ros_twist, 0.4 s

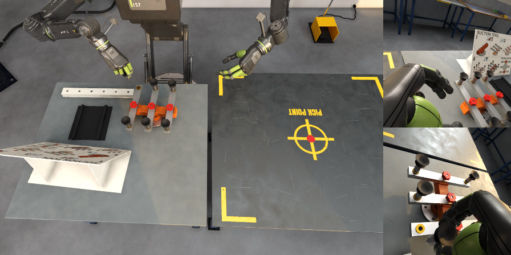R 356 -92 194, -2 0 -100, 60 80 -1, 21, tips 15 27 124, 23 63 125, 6 63 125, -10 43 56, -22 42 50. L 406 336 293, -13 -81 -57, -99 16 0, 44, tips 15 -17 124, 24 -76 125, 7 -76 125, -10 -40 66, -21 -39 60. Base. Camera 1013 252 965, -45 -4 -89, -4 100 -3

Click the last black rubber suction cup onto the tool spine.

right_twist: {linear: {x: 0.000, y: 0.077, z: -0.082}, angular: {x: 0.02, y: -0.14, z: 0.20}}
right_gripper: {position: 0.006}
right_thumb: {thumb_x: 0.000, thumb_y: 0.000, thumb_z: 0.000}
right_index: {index_x: 0.000, index_y: 0.000, index_z: 0.000}
right_middle: {middle_x: 0.000, middle_y: 0.000, middle_z: 0.000}
right_ring: {ring_x: 0.000, ring_y: 0.000, ring_z: 0.000}
right_little: {little_x: 0.000, little_y: 0.000, little_z: 0.000}
left_twist: {linear: {x: 0.000, y: 0.001, z: 0.000}, angular: {x: 0.00, y: 0.00, z: 0.00}}
left_gripper: {position: 0.044}
left_thumb: {thumb_x: 0.000, thumb_y: 0.000, thumb_z: 0.000}
left_index: {index_x: 0.000, index_y: 0.000, index_z: 0.000}
left_middle: {middle_x: 0.000, middle_y: 0.000, middle_z: 0.000}
left_ring: {ring_x: 0.000, ring_y: 0.000, ring_z: 0.000}
left_little: {little_x: 0.000, little_y: 0.000, little_z: 0.000}
cmd_vel: {linear: {x: 0.000, y: 0.000}, angular: {z: 0.000}}
